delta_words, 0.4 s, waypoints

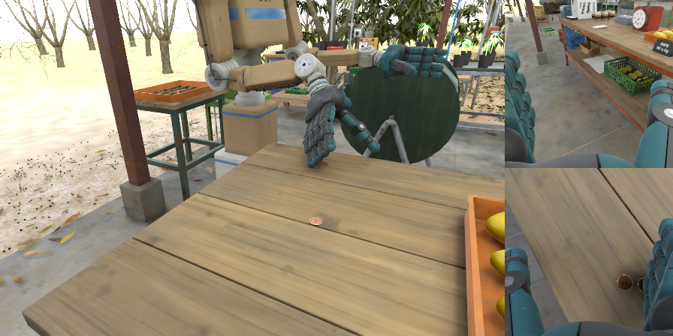R 238 304 770, 28 67 -68, -88 -11 -47, 156, tips 0 -96 181, 43 94 183, 14 94 183, -14 94 183, -43 94 183. L 640 165 1225, 55 7 -83, -84 1 -55, 156, tips 0 97 180, 43 -93 183, 14 -93 183, -14 -93 183, -43 -93 183. Camera 344, -2 42 91, 100 4 0

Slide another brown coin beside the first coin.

R right 2 down 4 away 6 tipaway 1 tipright 2t500500500i500498501m500498501r500498501l500493503 L right 0 tipaway 0
